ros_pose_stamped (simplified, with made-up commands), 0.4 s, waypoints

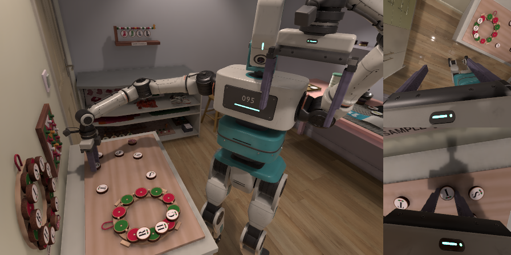R 461 -589 34, 0 0 -100, -75 -67 0, 48. L 395 195 536, 0 0 -100, 0 -100 0, 128. Base. Camera 905 262 745, -72 -49 -49, -57 82 4
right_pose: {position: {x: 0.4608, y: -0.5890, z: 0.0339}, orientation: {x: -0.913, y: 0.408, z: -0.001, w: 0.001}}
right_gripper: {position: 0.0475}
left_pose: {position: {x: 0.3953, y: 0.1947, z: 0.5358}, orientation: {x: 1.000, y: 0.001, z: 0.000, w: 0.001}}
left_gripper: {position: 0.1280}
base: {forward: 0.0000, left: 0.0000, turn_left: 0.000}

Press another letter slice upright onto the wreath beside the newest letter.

right_pose: {position: {x: 0.4736, y: -0.5550, z: 0.0790}, orientation: {x: -0.913, y: 0.408, z: -0.002, w: 0.001}}
right_gripper: {position: 0.0375}
left_pose: {position: {x: 0.3951, y: 0.1948, z: 0.5359}, orientation: {x: 1.000, y: 0.001, z: 0.000, w: 0.001}}
base: {forward: 0.0004, left: 0.0002, turn_left: -0.001}
